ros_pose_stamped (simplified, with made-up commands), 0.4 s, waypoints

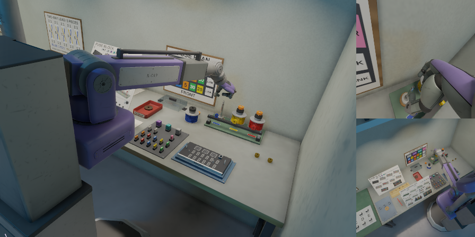R 761 -213 157, 25 21 -95, 64 -77 1, 26, tips 16 17 107, 16 79 105, 6 36 86, -9 32 78, -18 32 70. Base. Camera -396 -541 656, 77 40 -49, 50 -86 10
pose: {position: {x: 0.7614, y: -0.2129, z: 0.1566}, orientation: {x: -0.926, y: -0.339, z: -0.157, w: 0.053}}
gripper: {position: 0.0259}
thumb: {thumb_x: 0.0160, thumb_y: 0.0170, thumb_z: 0.1069}
index: {index_x: 0.0160, index_y: 0.0794, index_z: 0.1052}
middle: {middle_x: 0.0059, middle_y: 0.0364, middle_z: 0.0863}
ring: {ring_x: -0.0085, ring_y: 0.0315, ring_z: 0.0781}
little: {little_x: -0.0182, little_y: 0.0321, little_z: 0.0700}
base: {forward: 0.0000, left: 0.0000, turn_left: 0.000}

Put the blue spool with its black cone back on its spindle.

pose: {position: {x: 0.7030, y: -0.1309, z: 0.1382}, orientation: {x: -0.804, y: -0.592, z: -0.057, w: 0.021}}
thumb: {thumb_x: 0.0155, thumb_y: 0.0165, thumb_z: 0.1066}
index: {index_x: 0.0158, index_y: 0.0793, index_z: 0.1051}
middle: {middle_x: 0.0058, middle_y: 0.0366, middle_z: 0.0865}
ring: {ring_x: -0.0085, ring_y: 0.0315, ring_z: 0.0778}
little: {little_x: -0.0180, little_y: 0.0320, little_z: 0.0708}
base: {forward: -0.0001, left: 0.0001, turn_left: 0.000}
